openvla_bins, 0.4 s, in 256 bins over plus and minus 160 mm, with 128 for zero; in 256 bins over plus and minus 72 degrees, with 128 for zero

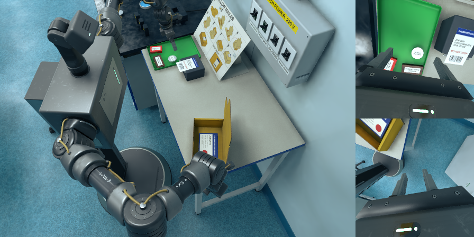R 125 265 1037, 7 40 91, 78 55 -30, 40. L -30 -447 1572, 24 48 84, 27 80 -53, 107. Base. Camera 2121, -5 -51 -86

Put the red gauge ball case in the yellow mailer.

128 128 128 128 128 128 94 65 105 162 131 139 143 249 128 128 128
